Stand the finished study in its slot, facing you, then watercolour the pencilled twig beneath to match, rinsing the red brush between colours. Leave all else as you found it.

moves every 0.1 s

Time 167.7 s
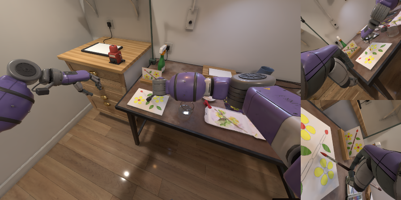C547 R524609373546583532465483592000t518537606i519554608m506545563r490543556e574550303 L433582341521596519431528433032t515477624i521430626m504430625r487429622e398561247

R544505506e531494489
R530505503
R515502502
hold
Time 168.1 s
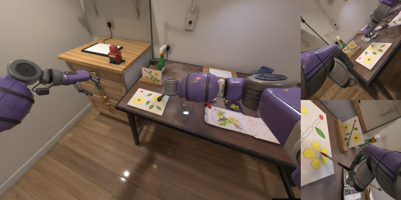C547 R535610374545583532465483592000t518537606i519554608m506545563r490543556e583548300 L433582341521596519431528433032t515477624i521430626m504430625r487429622e398561247

hold
hold
hold
R500502500
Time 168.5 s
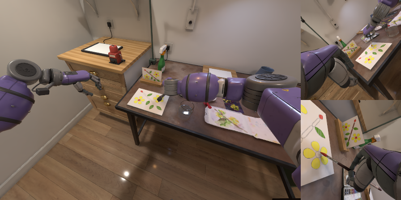C547 R535610375546583532465484592000t518537606i519554608m506545563r490543556e583548300 L433582341521596519431528433032t515477624i521430626m504430625r487429622e398561247

R501505499500501500500
R502506499
R503506501
R504503504
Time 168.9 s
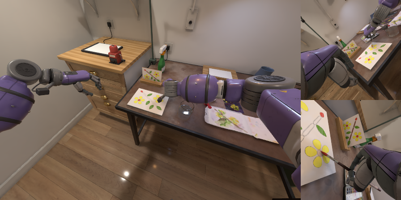C547 R536613375546583532466484593000t518537606i519554608m506545563r490543556e583549299 L433582341521596519431528433032t515477624i521430626m504430625r487429622e398561247

R505501504
R505500501
R505500496
R503500491
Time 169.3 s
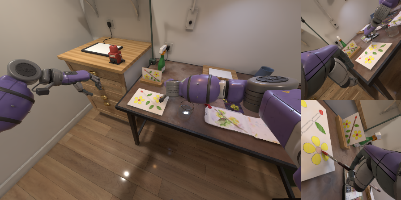C547 R538613374546583532466483593000t518537606i519554608m506545563r490543556e584549299 L433582341521596519431528433032t515477624i521430626m504430625r487429622e398561247

R500500490
R496500494
R493500500
R494501506
